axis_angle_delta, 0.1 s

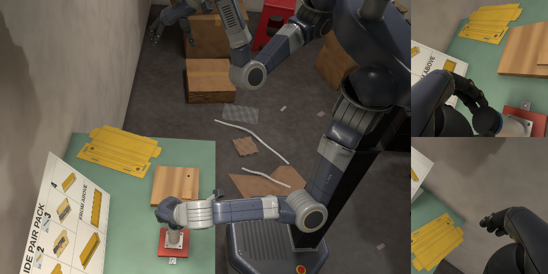R 542 -116 519, 0 0 -100, 100 0 0, 96, tips 15 -12 123, 21 106 124, 4 106 125, -13 107 122, -28 104 102. L 539 288 157, 1 0 -100, -64 77 0, 30, tips 15 -23 124, 24 -69 125, 6 -68 124, -10 -41 57, -22 -42 51. Base. Camera 546 842 1173, -9 -66 -75, -100 6 7

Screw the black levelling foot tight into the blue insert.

right position: 0.0 0.0 0.0
left position: -0.1 0.0 0.0; rotation: -0.02 0.03 -1.00 18.0; gripper: 1.6; thumb: 0.1 -2.0 -0.5; index: -0.2 1.1 -0.3; middle: 0.0 0.8 -0.2; ring: 0.0 -0.1 -0.1; little: 0.0 0.0 0.0
base: 0.0 0.0 0.0
